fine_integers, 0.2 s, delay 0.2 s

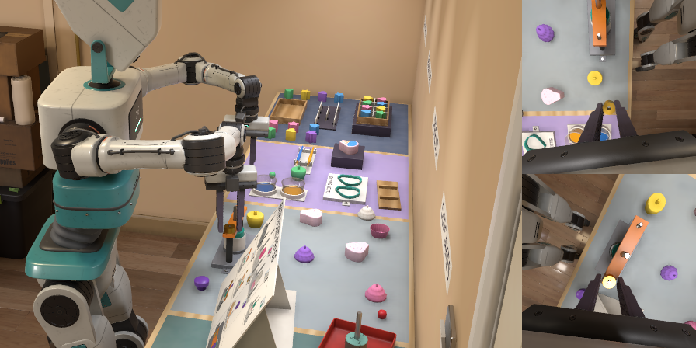R 387 -48 119, 0 0 -100, 99 16 0, 37. L 419 247 147, 0 0 -100, -100 4 0, 27. Base. Camera 444 -1747 1049, 1 91 -42, 100 0 4
38740,-4806,11944,20350,23905,-31,3700,41888,24734,14736,21773,-22610,-64,2699,0,0,0

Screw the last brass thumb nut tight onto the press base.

38740,-4808,11962,7692,30436,0,3699,41893,24721,14762,21773,-22612,-65,0,18,9,1
